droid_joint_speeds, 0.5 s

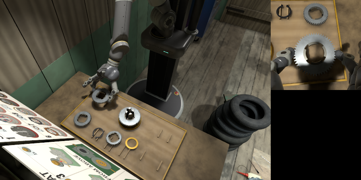R joints 33 24 23 138 22 -20 69, 569 -96 82, 58 -8 -81, -12 -99 1, 96, tips 0 -63 176, 30 105 172, 0 56 178, -30 102 174. Torso joints 756. Camera 1004 364 861, -55 -31 -77, -51 86 2

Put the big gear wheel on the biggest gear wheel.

[0.60, -0.18, 0.88, -0.07, -0.68, 0.58, -0.10, 0.47, 0.000, 0.000, 0.000, 0.000, -0.007, 0.002, 0.000, 0.000, 0.000, 0.000, -0.006, 0.003, 0.000]
